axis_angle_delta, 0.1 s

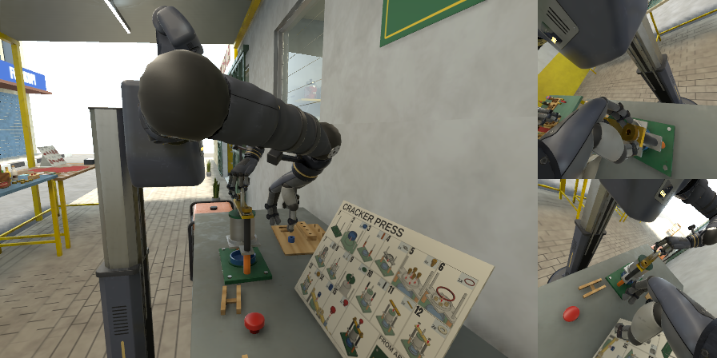R 318 -266 252, 0 0 -100, -39 92 0, 43, tips 14 18 124, 24 76 126, 6 76 125, -10 40 66, -21 39 60. L 251 119 234, 0 1 -100, 70 71 0, 31, tips 15 -24 124, 24 -71 125, 6 -69 126, -10 -40 66, -21 -39 60. Base. Camera 162 -871 466, 20 97 -17, 98 -20 1

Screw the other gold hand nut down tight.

right position: 0.0 -0.1 0.0; gripper: 4.3; thumb: 0.0 0.0 0.0; index: 0.0 0.0 0.0; middle: 0.1 0.1 0.0; ring: 0.0 0.0 0.0; little: 0.1 0.0 0.0
left position: -0.1 -0.1 0.0; rotation: -0.05 0.00 1.00 10.1; gripper: 2.5; thumb: 0.0 -0.3 0.0; index: 0.0 0.4 0.0; middle: 0.0 0.4 0.0; ring: 0.0 0.0 0.0; little: 0.1 0.0 0.0
base: 0.0 0.0 0.0
